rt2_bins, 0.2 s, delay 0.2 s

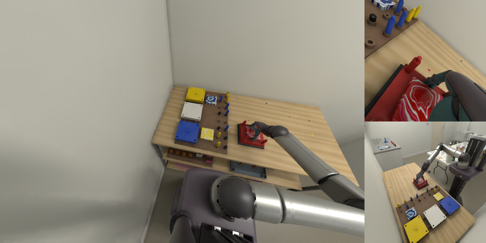R 503 -229 52, 0 0 -100, 100 -1 0, 96, tips 15 -9 124, 24 103 125, 7 103 125, -10 41 61, -22 40 56. Base. Camera 10 166 798, 54 12 -83, 21 -98 0

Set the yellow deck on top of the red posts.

0 128 128 142 128 128 128 0 128 128 128 128 128 128 128 128 128 128 128 129 128 128 129 128 128 128
